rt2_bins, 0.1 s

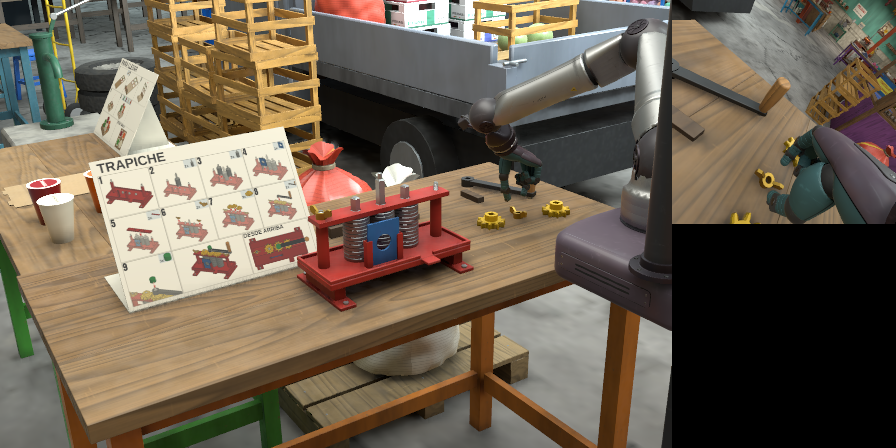R 590 -155 61, 0 0 -100, 5 -100 0, 21, tips 15 22 124, 15 73 125, 6 43 74, -10 40 66, -22 39 60. Base. Camera -736 1049 707, 81 -44 -37, -49 -87 -5

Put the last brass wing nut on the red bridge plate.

0 127 127 122 128 128 128 199 128 128 128 128 128 128 128 128 128 128 128 128 128 128 128 128 128 128
